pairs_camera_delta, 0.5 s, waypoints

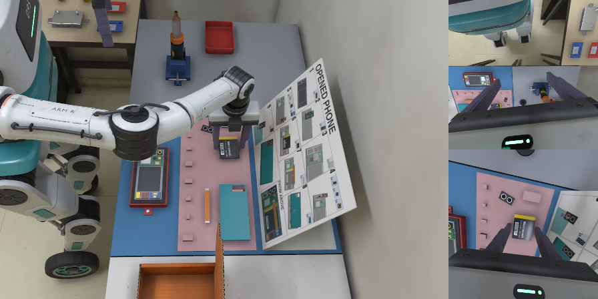R 14 -17 1138, -7 54 84, 99 -4 11, 65. L -298 -322 1010, -7 54 84, -17 -83 52, 128. Base. Camera 981, 7 -54 -84

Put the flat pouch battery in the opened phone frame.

R: position x=+0 y=+5 z=+7 rotation rx=+0.0 ry=+0.5 rz=+0.1 | L: position x=+0 y=+0 z=+0 | base forward=+0 left=+0 turn_left=+0.0
